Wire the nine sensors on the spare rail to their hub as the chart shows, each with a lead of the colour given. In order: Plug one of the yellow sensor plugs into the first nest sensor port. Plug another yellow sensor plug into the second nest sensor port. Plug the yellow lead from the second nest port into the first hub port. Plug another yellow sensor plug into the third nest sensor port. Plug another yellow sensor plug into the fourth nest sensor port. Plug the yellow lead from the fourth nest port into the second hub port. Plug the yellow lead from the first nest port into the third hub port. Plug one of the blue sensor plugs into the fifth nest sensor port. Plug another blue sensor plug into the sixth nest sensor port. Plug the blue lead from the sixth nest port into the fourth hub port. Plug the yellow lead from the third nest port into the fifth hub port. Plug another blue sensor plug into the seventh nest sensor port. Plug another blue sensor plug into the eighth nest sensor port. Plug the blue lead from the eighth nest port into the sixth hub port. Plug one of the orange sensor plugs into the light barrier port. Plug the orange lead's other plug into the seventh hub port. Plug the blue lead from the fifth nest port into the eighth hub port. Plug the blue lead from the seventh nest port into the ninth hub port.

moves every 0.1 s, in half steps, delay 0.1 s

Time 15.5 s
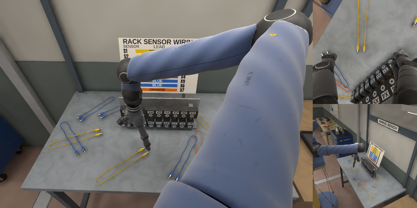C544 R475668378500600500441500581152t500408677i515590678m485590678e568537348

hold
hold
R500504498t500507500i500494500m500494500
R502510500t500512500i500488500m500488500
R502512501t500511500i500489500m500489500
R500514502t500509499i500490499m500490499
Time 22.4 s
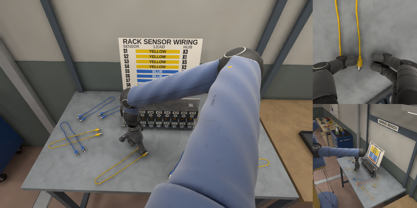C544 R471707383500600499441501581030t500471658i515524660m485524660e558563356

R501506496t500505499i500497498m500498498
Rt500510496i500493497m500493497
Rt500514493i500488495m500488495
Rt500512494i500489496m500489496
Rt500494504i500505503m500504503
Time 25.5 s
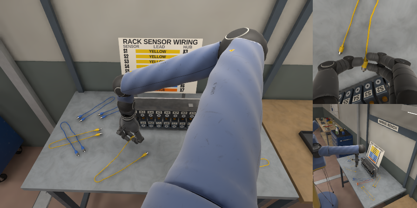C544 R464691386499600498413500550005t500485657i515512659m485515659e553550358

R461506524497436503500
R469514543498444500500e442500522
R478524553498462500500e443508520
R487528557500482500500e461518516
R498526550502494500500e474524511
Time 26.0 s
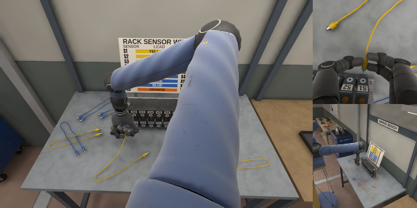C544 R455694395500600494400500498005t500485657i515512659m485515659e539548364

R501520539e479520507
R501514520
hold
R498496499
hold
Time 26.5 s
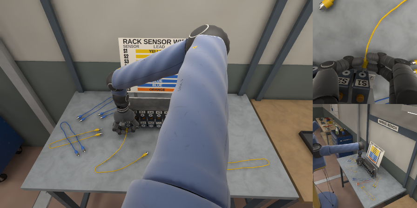C544 R455699404500600495400500495005t500485657i515512659m485515659e534551365

hold
hold
hold
R500500498
hold
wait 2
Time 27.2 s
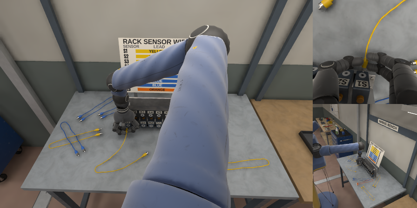C544 R455699404500600495400500495005t500485657i515512659m485515659e534552365

R498496499500498500500
R500496500504494501500
R500498502508492500500
R501498504
R499498506
R498498509504500499500
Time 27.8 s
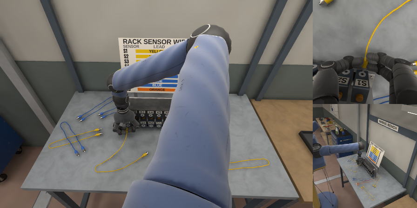C544 R456699405500600498400500491005t500485657i515512659m485515659e535551365

R498498509506500501500
R498494509508500500500
R499492506508500500500
R498494509t500513492i500489494m500488494
R498496511504500499500
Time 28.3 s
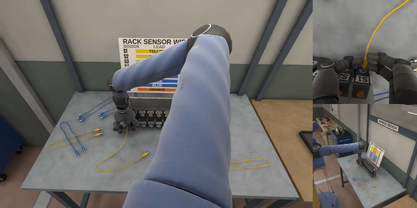C544 R456699407500600503400500491005t500485658i515512659m485514660e536551365

R499496513
R499494513
R499494515
R499496515
R499494515
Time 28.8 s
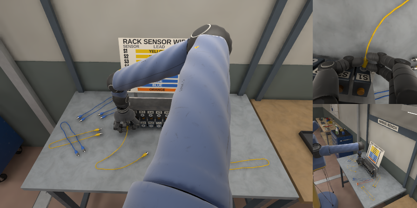C544 R456699409500600505400501491005t500485658i515512659m485514660e535551365

R497496497
hold
R500496498
hold
hold
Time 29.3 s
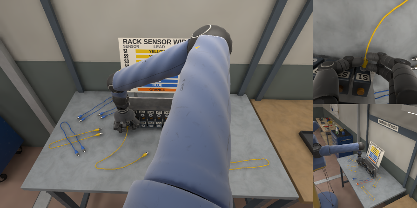C544 R456699409500600506400501491005t500486658i515512659m485514660e536551365

hold
R498494499
R497494497
hold
hold
R499496496t500512493i500491495m500490495
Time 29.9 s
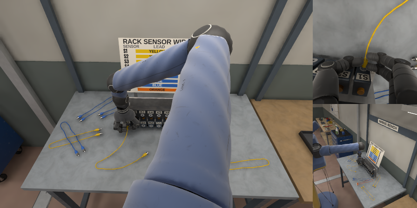C544 R456699409500600506400501491005t500485658i515512659m485514660e536551365

R499498496t500504497i500498498m500497498
Rt500494500i500507500m500505500
Rt500491501i500510501m500508500
Rt500491501i500510501m500509500
Rt500495501i500505501m500505501
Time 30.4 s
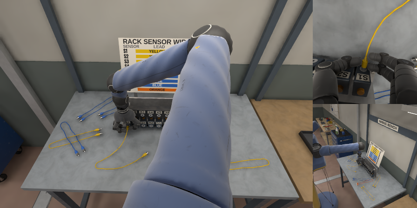C544 R456699409500600506400501491017t500479658i515519660m485519660e536551365

R498496499
R498492499
R498478490t500501500
R496462476
R497448453496500501500
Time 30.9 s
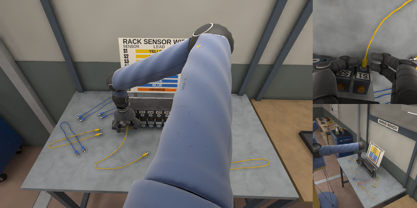C544 R456697408500600505400501491024t500476659i515522660m485523660e536550365

R493442438494502499500e518464489
R479440437492516500500e503468495
R458444453492534500500e486484503
R438460490494556499500e460502514
R422480527496570499500
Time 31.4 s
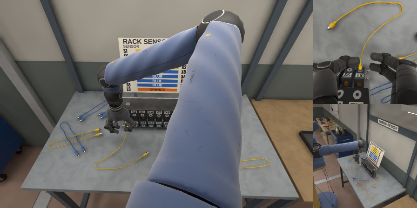C544 R450682394500600501400500509023t500477659i515522660m485523660e539542363

R415496549498576499500
R416508553498578499500
R418520551500578498500e423554523
R419528549502576500500e420556519
R423534546504572499500e421560515
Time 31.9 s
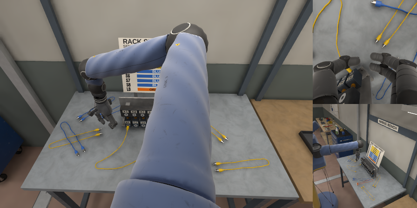C544 R428684408500600498431502572023t500477659i515522660m485523660e521551369

R430536542504566499500e427562512
R448530531502550500500e442552508
R464518521502532500500
R482508511502516500500
hold
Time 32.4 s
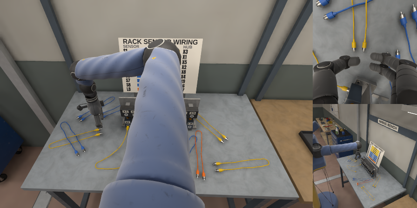C544 R414692417500600498471502596023t500477659i515522660m485523660e504564371

hold
hold
R487504499502500500500t500495500i500504500m500504500
R476510502502502500500t500487501i500512500m500512500
R469512501t500485507i500520513m500520513
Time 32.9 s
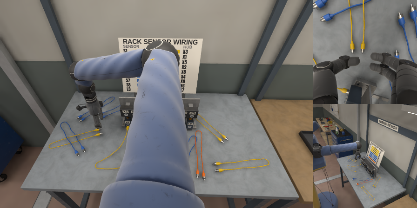C544 R412693417500600499472501596028t500474659i515524660m485525661e502565372

R472510503502502501500t500482517i500520518m500520518
R474512502m500513514
R476514502502502500500t500493509
R480518501
R484520500
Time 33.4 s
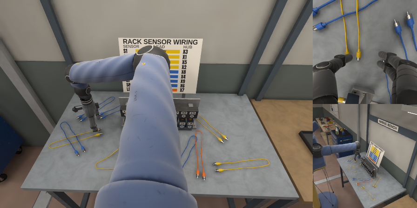C544 R406697419500600500473500596071t500453677i515547678m485547678e495569372

R489522498t500499500e481516498
R496522499502500501500
R500514498
hold
hold
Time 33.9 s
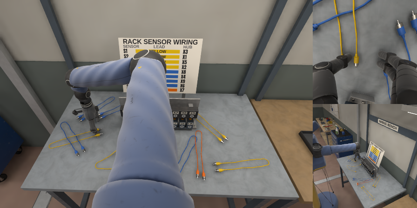C544 R404702419499600501474499596072t500452677i515547678m485547678e492572371

hold
R497502497t500505492i500493490m500493490
R497508497t500510487i500488482m500488482
R498514499t500511483i500489484m500489484
R498516499t500510488i500490491m500490491
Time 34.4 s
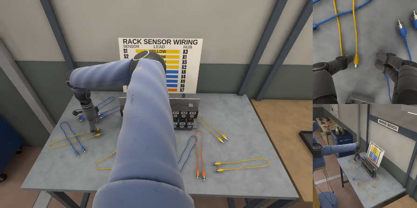C544 R404704419499600501473499596053t500460667i515536665m485536665e492573371

R498514499t500506494i500490497m500490497
R498510499t500504499i500494500m500493500
R498506499t500503500i500495500m500495500
R497504497t500505500i500495500m500496500
Rt500502501i500500499m500500499
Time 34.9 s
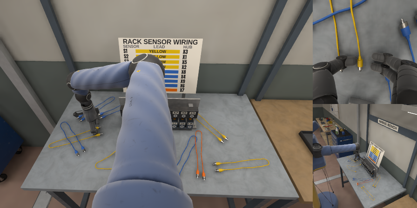C544 R404707419499600500474499596032t500470658i515525660m485525660e491576371

R499504496t500505499i500498499m500498499
Rt500509497i500495498m500494498
Rt500514494i500490496m500489496
Rt500513494i500489496m500489496
Rt500508497
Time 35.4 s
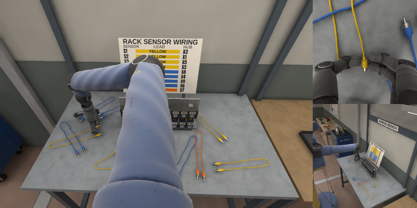C544 R404708419499600501474499596012t500483654i515517657m485517657e491576371

Rt500502501i500497500m500497500
Rt500500502i500500502m500499502
Rt500498503i500502503m500501503
Rm500500502
Rt500502500i500497500m500496500
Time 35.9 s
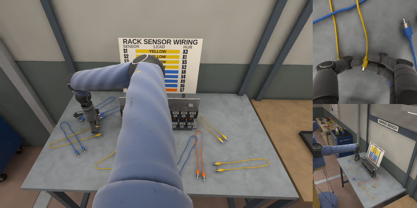C544 R404708419499600501473499596010t500484656i515515658m485516659e491576371

R498502499t500508496i500493497m500492497
Rt500512493i500490495m500490495
Rt500512494i500490496m500489496
hold
Rm500489496
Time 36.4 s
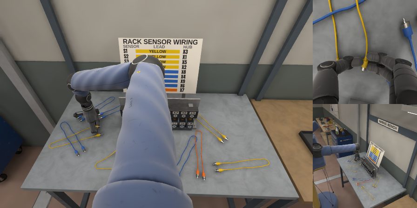C544 R404708419499600501474499596006t500485656i515513658m485514658e491576371

Rt500512494i500490495m500489495
hold
hold
hold
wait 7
R499482496
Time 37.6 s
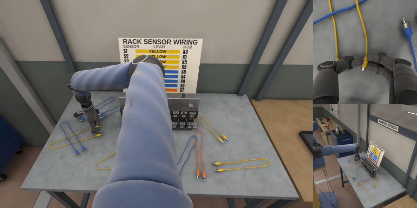C544 R404708419499600501474499596005t500485656i515513659m485514659e491576371

R499460496e497476505
R498434499
R495414497
R492400492500498498500
R487388489500494498500e499434502
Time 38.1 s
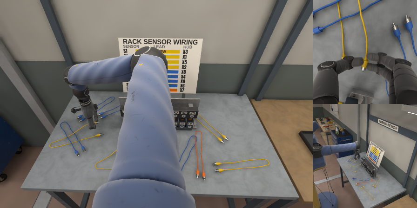C544 R404696419499600501474499596005t500486657i515513659m485514659e494568372

R478376485498490499500e494422501
R473370482498488499500e491422498
R471364480498488500500e486416495
R472366478498488500500
R472362480498488500500
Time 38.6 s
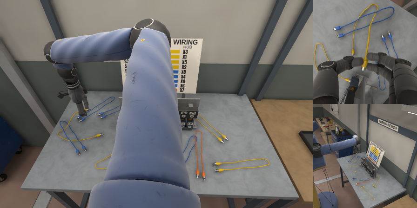C544 R399664415499600501465499594005t500486657i515513659m485514659e495547371

R472364480500486498500
R471364480500486500500e478420485
R468364479500488500500e479416480
R472364478500488502500e481420480
R474362479500488502500
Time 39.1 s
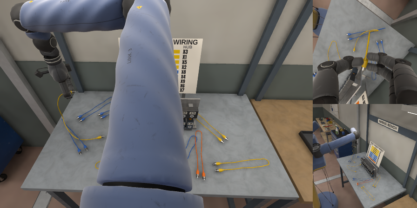C544 R392628410498600502455497589005t500486657i515513659m485514659e493525367

R480362484500490502500
R483364488503492503500
R487364489505494503500e496422468
R492366492505494505500e496408460
R494376493503496505500e495396448
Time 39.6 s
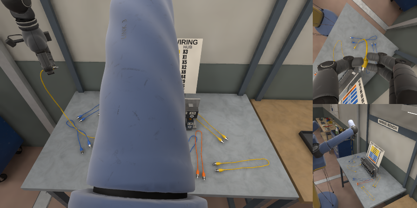C544 R388592406495600505447493585005t500486657i515513659m485514659e492504360

R497394495503496503500e492394440
R497420497503498503500e489412447
R498446499e491440461
R498474499e493472481
Re495494495
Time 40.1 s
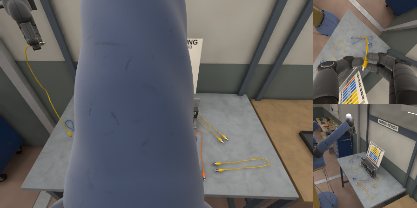C544 R387567405492599508445489583005t500486657i515513659m485514659e491479346

R498500499
hold
hold
hold
R497496495
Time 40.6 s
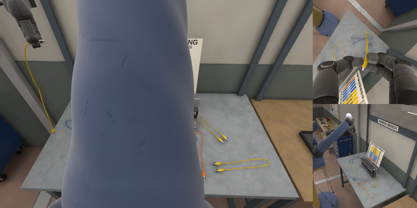C544 R387566406492599507445489583005t500486657i515513659m485514659e491477345

R497498495
R497498495
hold
hold
R498498499500498500500
